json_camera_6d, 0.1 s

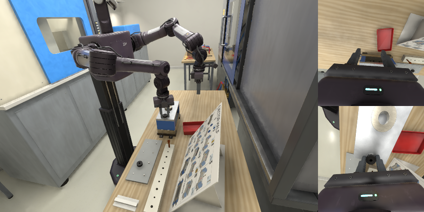R 36 56 878, 10 87 49, 99 -13 3, 28. L 243 -99 916, 11 87 49, -24 50 -83, 62. Base. Camera 624, -10 -87 -49
{"right": {"position": [0.036, 0.056, 0.878], "rotation": [-0.092, -0.481, 0.872, 0.990, -0.135, 0.030], "gripper": 0.028}, "left": {"position": [0.243, -0.099, 0.916], "rotation": [0.966, 0.025, -0.259, -0.236, 0.497, -0.835], "gripper": 0.062}, "base": [0.000, 0.000, 0.000]}

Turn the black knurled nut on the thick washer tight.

{"right": {"position": [0.035, 0.055, 0.879], "rotation": [0.218, -0.501, 0.838, 0.970, 0.021, -0.240], "gripper": 0.023}, "left": {"position": [0.243, -0.099, 0.916], "rotation": [0.966, 0.024, -0.259, -0.236, 0.497, -0.835], "gripper": 0.062}, "base": [0.000, 0.000, 0.000]}
